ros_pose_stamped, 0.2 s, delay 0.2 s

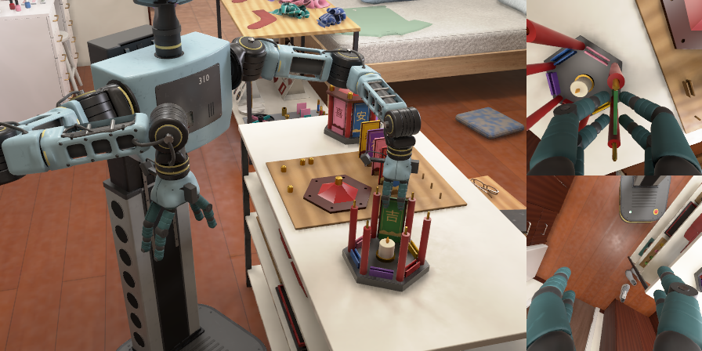R 386 -276 314, 0 0 -100, 0 100 0, 112, tips 19 -66 131, 19 66 131, -19 66 131, -19 -66 131. L 505 314 146, 1 1 -100, -42 91 0, 11, tips 19 14 130, 19 -14 131, -19 -14 131, -19 14 131. Base. Camera 1118 -829 979, -58 63 -51, 74 68 -1
right_pose: {position: {x: 0.3857, y: -0.2759, z: 0.3139}, orientation: {x: 0.000, y: -1.000, z: 0.000, w: 0.001}}
right_gripper: {position: 0.1117}
right_thumb: {thumb_x: 0.0186, thumb_y: -0.0658, thumb_z: 0.1312}
right_index: {index_x: 0.0186, index_y: 0.0657, index_z: 0.1312}
right_middle: {middle_x: -0.0186, middle_y: 0.0657, middle_z: 0.1312}
right_ring: {ring_x: -0.0186, ring_y: -0.0657, ring_z: 0.1312}
left_pose: {position: {x: 0.5049, y: 0.3138, z: 0.1456}, orientation: {x: -0.215, y: 0.977, z: 0.003, w: 0.006}}
left_gripper: {position: 0.0112}
left_thumb: {thumb_x: 0.0185, thumb_y: 0.0136, thumb_z: 0.1305}
left_index: {index_x: 0.0186, index_y: -0.0138, index_z: 0.1309}
left_middle: {middle_x: -0.0186, middle_y: -0.0138, middle_z: 0.1312}
left_ring: {ring_x: -0.0186, ring_y: 0.0142, ring_z: 0.1309}
base: {forward: 0.0000, left: 0.0000, turn_left: 0.000}

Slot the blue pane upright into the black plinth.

right_pose: {position: {x: 0.3856, y: -0.2760, z: 0.3139}, orientation: {x: 0.000, y: -1.000, z: 0.000, w: 0.000}}
left_pose: {position: {x: 0.4986, y: 0.3260, z: 0.1948}, orientation: {x: -0.241, y: 0.971, z: 0.003, w: 0.006}}
left_gripper: {position: 0.0126}
left_thumb: {thumb_x: 0.0185, thumb_y: 0.0144, thumb_z: 0.1315}
left_index: {index_x: 0.0186, index_y: -0.0140, index_z: 0.1309}
left_middle: {middle_x: -0.0186, middle_y: -0.0140, middle_z: 0.1311}
left_ring: {ring_x: -0.0186, ring_y: 0.0140, ring_z: 0.1308}
